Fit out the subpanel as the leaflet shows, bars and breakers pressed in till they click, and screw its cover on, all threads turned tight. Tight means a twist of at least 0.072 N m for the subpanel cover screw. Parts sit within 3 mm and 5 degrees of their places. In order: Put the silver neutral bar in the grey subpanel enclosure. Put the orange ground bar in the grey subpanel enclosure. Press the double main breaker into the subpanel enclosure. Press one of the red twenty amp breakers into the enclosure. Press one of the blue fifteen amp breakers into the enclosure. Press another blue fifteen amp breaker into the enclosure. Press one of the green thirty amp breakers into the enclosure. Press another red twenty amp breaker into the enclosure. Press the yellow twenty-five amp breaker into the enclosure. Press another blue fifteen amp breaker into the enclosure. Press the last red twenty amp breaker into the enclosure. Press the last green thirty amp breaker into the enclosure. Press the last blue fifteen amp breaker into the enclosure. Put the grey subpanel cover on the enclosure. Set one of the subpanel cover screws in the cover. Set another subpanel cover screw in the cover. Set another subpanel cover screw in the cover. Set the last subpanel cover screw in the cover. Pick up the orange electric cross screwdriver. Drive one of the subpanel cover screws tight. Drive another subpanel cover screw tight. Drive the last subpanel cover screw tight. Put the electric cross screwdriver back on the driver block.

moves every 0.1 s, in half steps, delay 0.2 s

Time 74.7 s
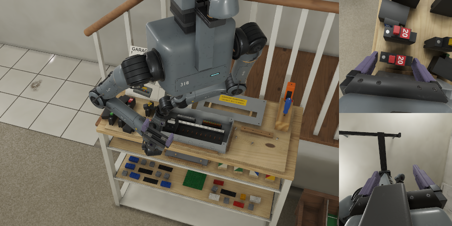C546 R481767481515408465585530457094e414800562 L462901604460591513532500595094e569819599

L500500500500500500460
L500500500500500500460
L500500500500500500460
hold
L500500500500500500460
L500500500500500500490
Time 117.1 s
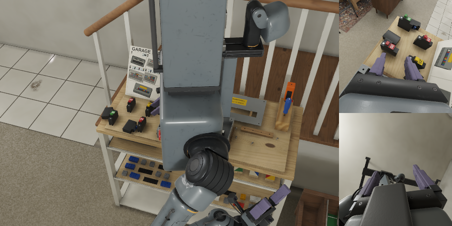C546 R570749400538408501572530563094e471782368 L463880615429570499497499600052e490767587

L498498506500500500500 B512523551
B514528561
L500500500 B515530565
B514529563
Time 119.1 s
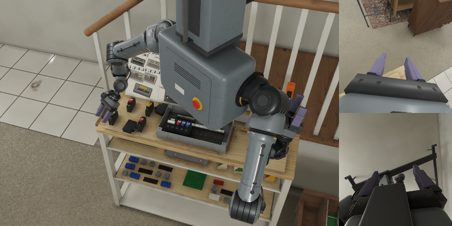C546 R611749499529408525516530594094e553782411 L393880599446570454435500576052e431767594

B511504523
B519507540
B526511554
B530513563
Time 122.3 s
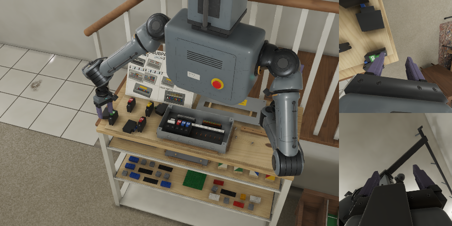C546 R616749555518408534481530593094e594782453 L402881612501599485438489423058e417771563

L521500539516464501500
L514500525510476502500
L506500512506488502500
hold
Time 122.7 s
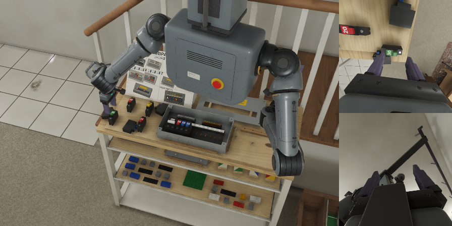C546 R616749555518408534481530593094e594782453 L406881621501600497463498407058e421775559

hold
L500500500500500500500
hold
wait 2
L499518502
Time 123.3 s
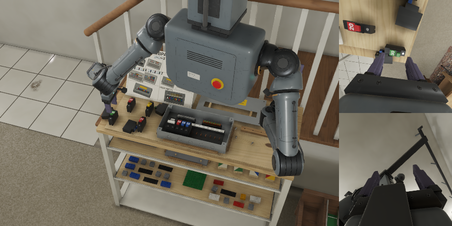C546 R616749555518408534481530593094e594782453 L407881622500600500468500405058e422776558

L499536502
L499546502
L497550500
L499544502
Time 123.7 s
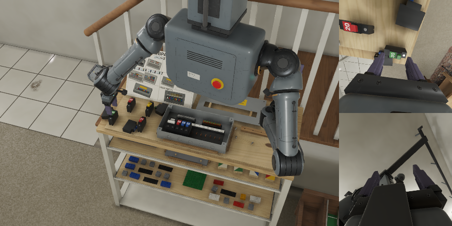C546 R616749555518408534481530593094e594782453 L407888623500600500468500405058e424779561

L502532501
L500516500
hold
hold
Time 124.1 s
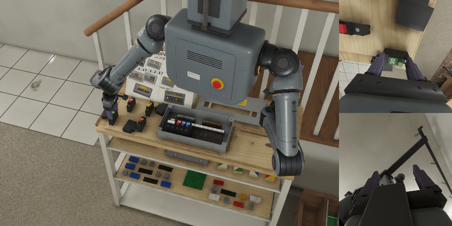C546 R616749555518408534481530593094e594782453 L407895623500600500468500405058e426781565

L500500500500500500460
L500500500500500500460
L500500500500500500460
hold
L500500500500500500460
L500500500500500500460
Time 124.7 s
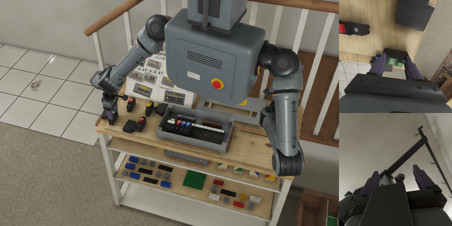C546 R616749555518408534481530593094e594782453 L407895623500600500468500405046e426781565

hold
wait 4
L500476500
L500448500
L501426498
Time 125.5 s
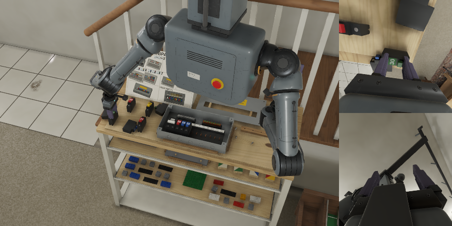C546 R616749555518408534481530593094e594782453 L407895623500600500468500405039e426781565

L510412497
L522408493
L537416489
L568444484
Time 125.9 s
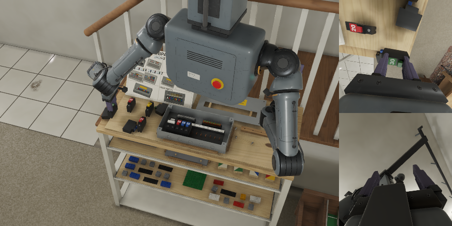C546 R616749555518408534481530593094e594782453 L409875622500600500468500405039e422775555

L593474475
L609492469
L614498470
L616500471e531518473
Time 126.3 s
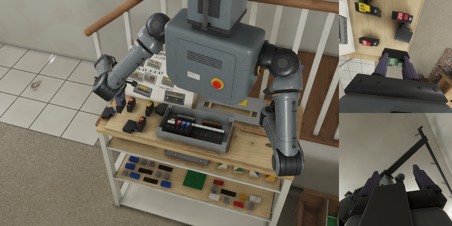C546 R616749555518408534481530593094e594782453 L425867618500600500468500405039e424775548

L617500470
L615500468
L616500471
L616500471
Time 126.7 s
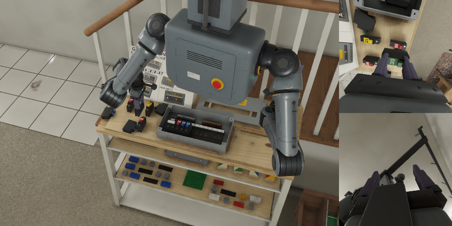C546 R616749555518408534481530593094e594782453 L454867610500600500468500405039e434781540

L614500470
L615500468e575526462
L615500468e569518461
L617500470e521504488
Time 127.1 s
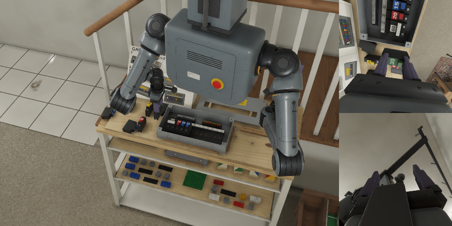C546 R616749555518408534481530593094e594782453 L479867604500600500468500405039e447786534

L612498473e479500519
L610498472e467506547
L607502470e474516565
L586518475e485520570
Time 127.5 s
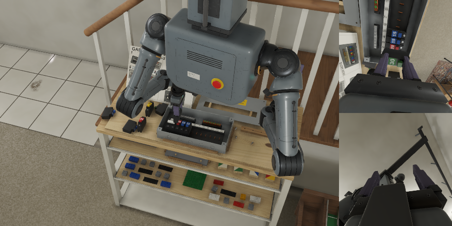C546 R616749555518408534481530593094e594782453 L505867598500600500468500405039e447788538

L561538482e496520565
L534562490e500516556
L512578496e507512539
L500570500
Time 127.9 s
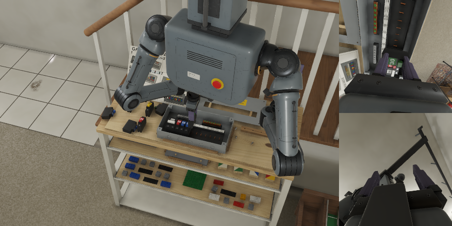C546 R616749555518408534481530593094e594782453 L519875594499600500468500405039e445792553

L499550502
L498526503
hold
hold
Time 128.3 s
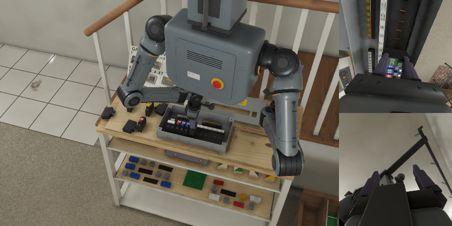C546 R616749555518408534481530593094e594782453 L519887594500600500468500405039e446794557

hold
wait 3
L496512499
L493524500
L494524501
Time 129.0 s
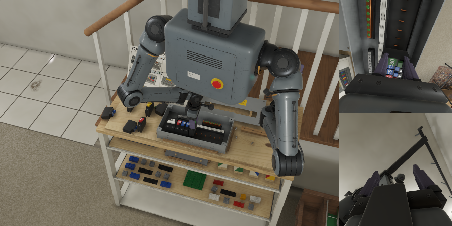C546 R616749555518408534481530593094e594782453 L519888594500600500468500405039e446794557

L498520503
L498520499
L500520500
hold
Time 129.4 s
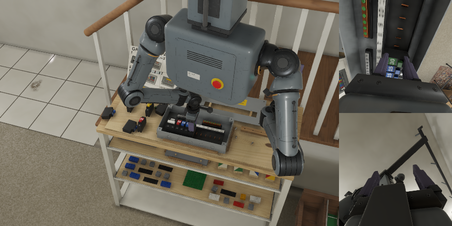C546 R616749555518408534481530593094e594782453 L518892594500600500468500405039e447795558

L501518498
hold
hold
hold
L501516498
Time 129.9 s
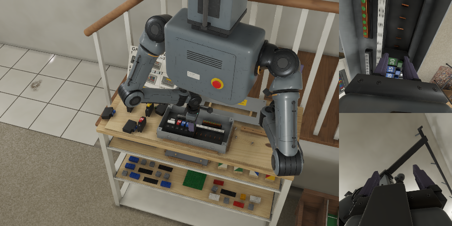C546 R616749555518408534481530593094e594782453 L518892594500600500468500405039e447795558

L501514498500500500513
hold
hold
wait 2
L496514488
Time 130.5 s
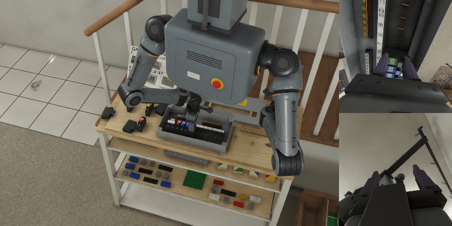C546 R616749556518408534481530593094e594782453 L518892595500600501468501405047e447795558

L496510488
L496490488
L494468488500500500507
L482450505e477484484
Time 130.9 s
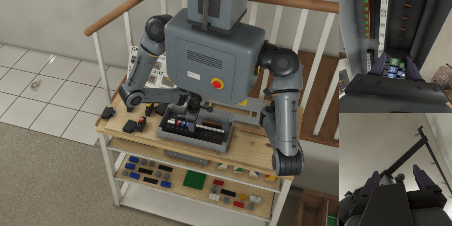C546 R616749555518408534481530593094e594782453 L518892594500600500468500405052e447795557

L465452512
L434470514
L407490518
L391498523e473470459
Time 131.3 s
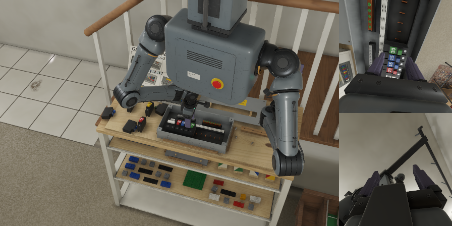C546 R616749555518408534481530593094e595782453 L510882596500600500469500405058e441790551

L390500525e475472470
L390500525e476474478
L389500522e475474487
L388500524e470476498
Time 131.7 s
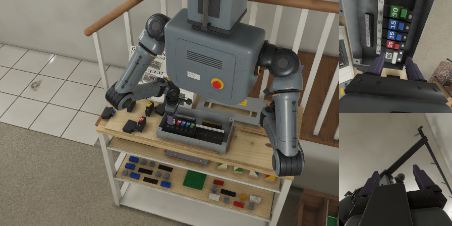C546 R616749555518408534481530593094e595782453 L488882600500600500468500405058e437785544

L390500525e467476506
L392498525e468476511
L399498522e471476514
L421500518e476482513
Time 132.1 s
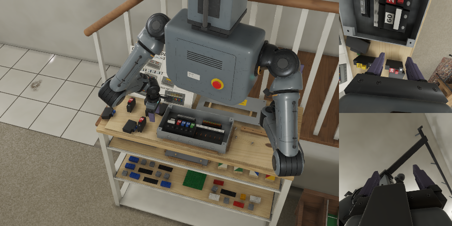C546 R616749555518408534481530593094e595782453 L464882605500600500469500405058e430779543

L449500510
L477500506
hold
hold
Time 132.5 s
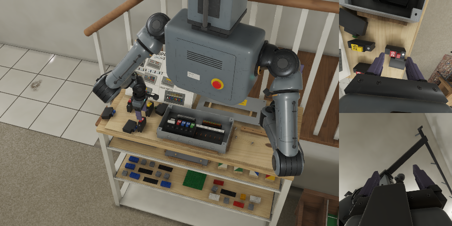C546 R616749555518408534481530593094e595782453 L448882609500600500469500405058e425775545

L500500500
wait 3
L500518500
L499536502
L500546503
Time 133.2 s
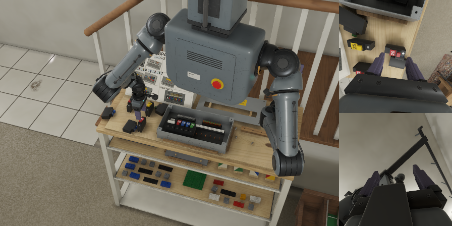C546 R616749555518408534481530593094e595782453 L448883609500600500468500405058e425775545

L500548500
L500542500
L500532500
L500518500500502500500
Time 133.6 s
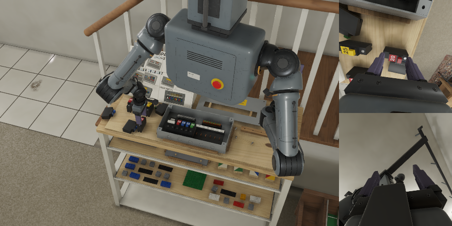C546 R616749555518408534481530593094e595782453 L448893609500600500469500405058e428779548

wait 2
L500500500500500500460
L500500500500500500460
L500500500500500500460
hold
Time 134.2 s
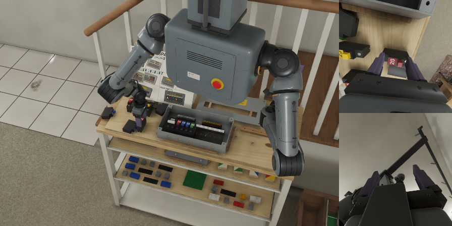C546 R616749555518408534481530593094e595782453 L448895609500600500468500405058e429780549

L500500500500500500460
L500500500500500500460
hold
hold
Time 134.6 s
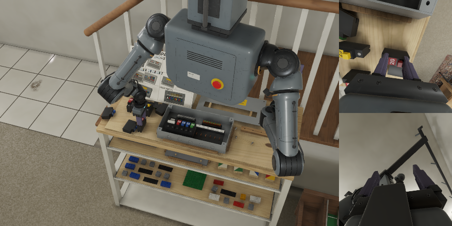C546 R616749555518408534481530593094e595782453 L448895609500600500468500405039e429780549

L501474498
L503446500500504500500e481476489
L503422500500514500500e469464488
L510406500500524497500e464458492
L515406496500538497500
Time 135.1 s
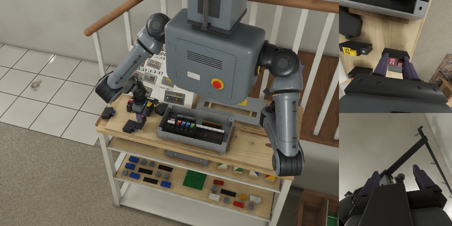C546 R616749555518408534481530593094e595782453 L449885609500600500463500407039e425775547

L521418495501548498500
L525448496501554498500
L525478496500558497500
L526494494500558497500
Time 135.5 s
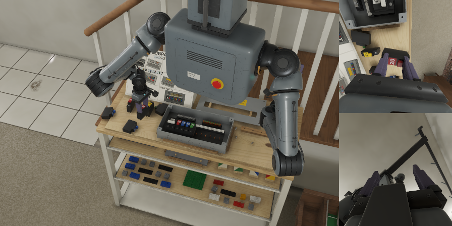C546 R616749555518408534481530593094e594782453 L453868608502600501434502425039e417766548

L526498494500558497500
L526498494501558496500
L525498496502556497500
L525500493501558498500e486488534
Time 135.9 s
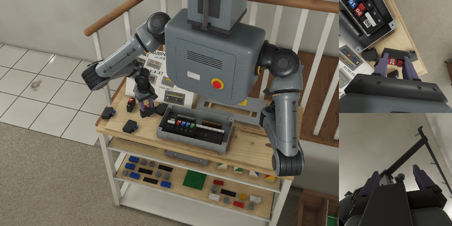C546 R616749555518408534481530593094e594782453 L459867607504600500408504461039e413763554

L526500494502558497500e488488538
L525498496501556496500e489490536
L525498493500556497500e494494537
L526500494501558498500e494496537
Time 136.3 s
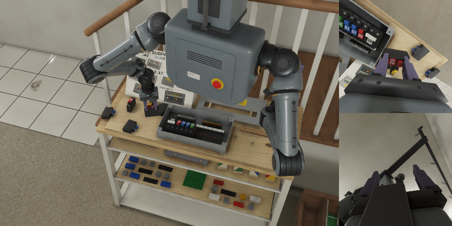C546 R616749555518408534481530593094e594782453 L464867605506600499400506505039e411761561

L526500494502558497500
L525498493501558496500
L525498493500558497500
L526500494501556498500
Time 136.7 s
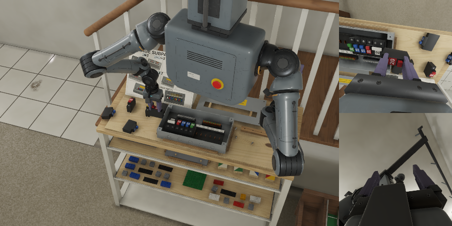C546 R616749555518408534481530593094e595782453 L470867604507600497413508548039e409760569

L526500494502556497500
L525498493501558496500
L525498493500558497500
L525500496501556498500
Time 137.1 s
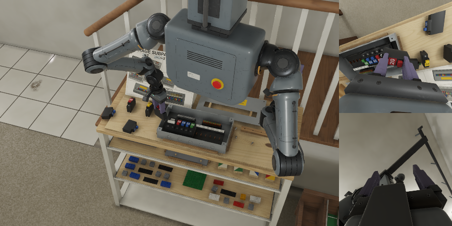C546 R616749555518408534481530593094e595782453 L476867602507600494442509581039e410761577

L525500493501556498500
L525498493500558497500
L525498496501556496500
L525500496502552497500
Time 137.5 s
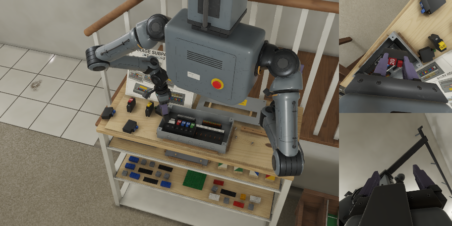C546 R616749555518408534481530593094e594782453 L481867601506600492477509597039e412763582

L526500491501544498500
L527498492501526498500
L525498496500504500500
L523500494499478502500
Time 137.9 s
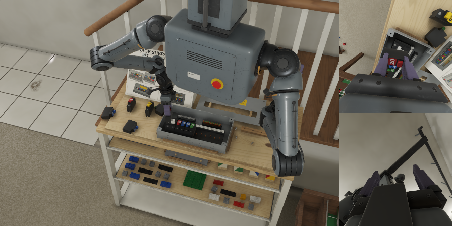C546 R616749555518408534481530593094e594782453 L486867600505600492513508599039e415767586

L526500494499458502500
L526500494499450502500
L525500496499444502500
L525500496499442502500
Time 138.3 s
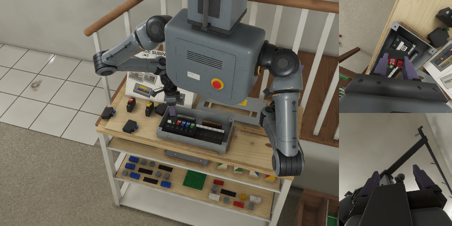C546 R616749555518408534481530593094e595782453 L493867598506600492488508599039e419773582

L526498494498442503500
L526498494499442504500
L525500496500444503500e527528455
L523500494499444502500e528526454
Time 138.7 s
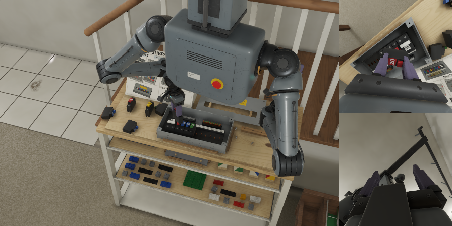C546 R616749555518408534481530593094e595782453 L499867597506600494446508584039e424779575

L526500494499442502500
L526500494499442502500
L525498496498442503500
L525498496499442504500
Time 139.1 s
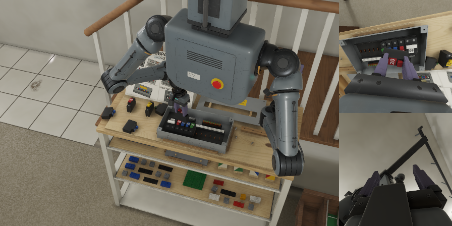C546 R616749555518408534481530593094e594782453 L504867596507600496415508552039e430785565

L525500496500444503500
L525500493499444502500
L525498496499442502500
L525498496500442503500
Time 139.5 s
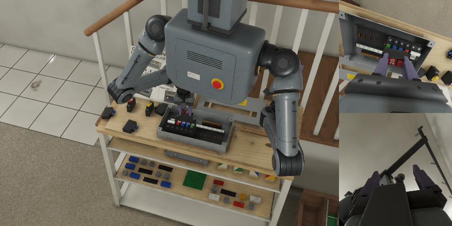C546 R616749555518408534481530593094e594782453 L509867595506600498401506510039e439789554

L525498496500444503500
L525498496499444502500
L525498496499442502500
L525500493499442502500
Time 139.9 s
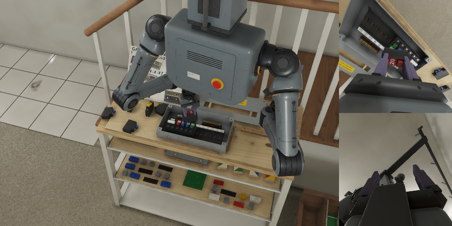C546 R616749555518408534481530593094e594782453 L514867594504600500404504472039e443790549

L523500494500444503500
L523500494500444503500
L523504494499444502500
L523518494499444502500
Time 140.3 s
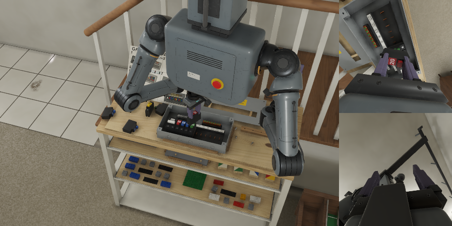C546 R616749555518408534481530593094e594782453 L521867593502600500430502429039e445791549

L523536494499446502500
L516558499499458502500e511514540
L507574497499472502500e512512538
L500568500500486500500e512510525
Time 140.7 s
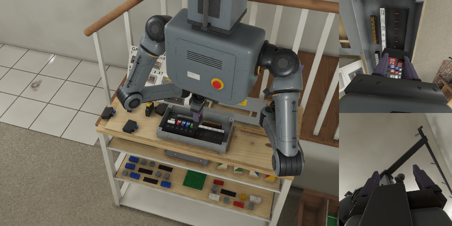C546 R616749555518408534481530593094e594782453 L525875592500600500462500407039e447794555

L498552499
L497526500
L499506502
hold
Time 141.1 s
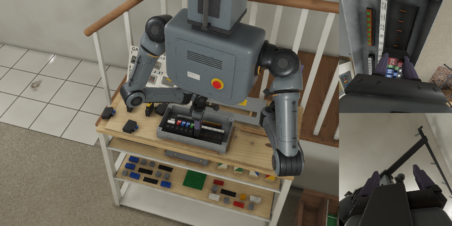C546 R616749555518408534481530593094e594782453 L525887592500600500468500405039e449796559

hold
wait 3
L496512502500500503500
L492524501
L493524503
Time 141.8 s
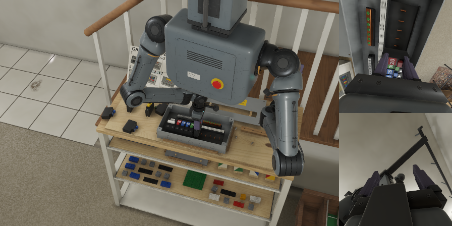C546 R616749555518408534481530593094e594782453 L525888592500600500468500405039e449796560

L497520500
L500520500
L500520500
L500518500
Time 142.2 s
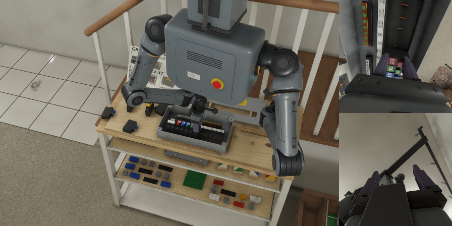C546 R616749555518408534481530593094e594782453 L524892592499600500468500405039e450796561

hold
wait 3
L500514500
L500514500500500500513
hold
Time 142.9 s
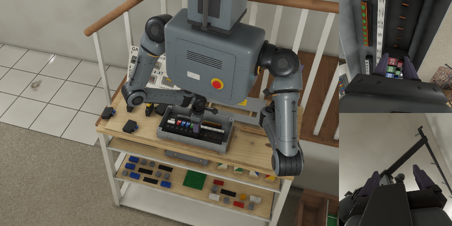C546 R616749555518408534481530593094e594782453 L524892592499600500468500405039e450797561

hold
hold
hold
hold
L503510510
